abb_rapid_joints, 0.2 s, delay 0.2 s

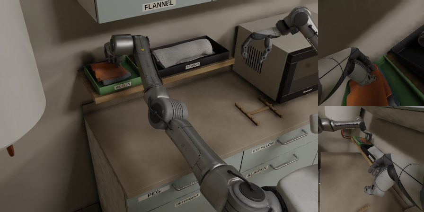R joints 81 39 -26 73 92 -87 -3, 749 -105 333, -10 27 -96, 56 81 17, 46, tips 13 20 134, 25 81 135, 6 82 135, -11 82 132. L joints 85 33 -9 27 24 -60 7, 937 446 281, 28 5 -96, -94 -18 -29, 13, tips 16 -36 134, 25 -65 135, 7 -65 135, -11 -66 131. Torso joints 663. Base. Camera -330 543 996, 78 -18 -61, -23 -97 -1
T_ROB_R: MoveAbsJ [80.5,39.1,-25.8,73.0,92.5,-86.5,-3.4], vmax, fine, tool0;
T_ROB_R: g_MoveTo 45.5;
T_ROB_R: Set_thumb [13.5,19.8,134.4];
T_ROB_R: Set_index [25.0,81.5,135.3];
T_ROB_R: Set_middle [6.3,81.6,135.3];
T_ROB_R: Set_ring [-11.2,82.3,131.7];
T_ROB_L: MoveAbsJ [84.6,33.3,-9.3,27.0,23.8,-59.7,7.2], vmax, fine, tool0;
T_ROB_L: g_MoveTo 13.0;
T_ROB_L: Set_thumb [16.1,-35.8,134.2];
T_ROB_L: Set_index [24.6,-65.2,135.1];
T_ROB_L: Set_middle [6.6,-64.9,135.1];
T_ROB_L: Set_ring [-11.2,-65.7,131.5];
Set_torso [663.0];
Set_base [0.0,0.0,0.0];

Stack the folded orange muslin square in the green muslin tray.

T_ROB_R: g_MoveTo 45.6;
T_ROB_R: Set_thumb [13.3,20.0,134.4];
T_ROB_R: Set_middle [6.3,81.5,135.3];
T_ROB_R: Set_ring [-11.2,82.1,131.7];
T_ROB_L: MoveAbsJ [78.6,34.0,-6.4,40.5,20.6,-62.6,10.2], vmax, fine, tool0;
T_ROB_L: g_MoveTo 12.8;
T_ROB_L: Set_thumb [16.1,-35.9,135.0];
T_ROB_L: Set_index [24.9,-65.6,135.4];
T_ROB_L: Set_middle [6.6,-64.8,135.1];
T_ROB_L: Set_ring [-11.3,-65.7,131.5];
Set_base [-0.2,0.0,0.0];
